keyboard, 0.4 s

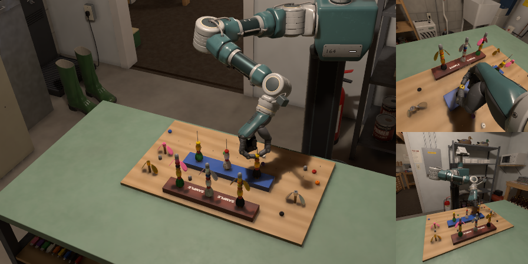R 117 941 1048, 16 89 -42, -97 8 -21, 2, tips 18 33 107, 18 57 108, 7 43 68, -10 41 61, -21 40 55. Base. Camera 1054, -4 62 78, 100 6 0

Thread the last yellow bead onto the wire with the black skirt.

> f2 x1 thumb -1 -2 2 index 0 2 1
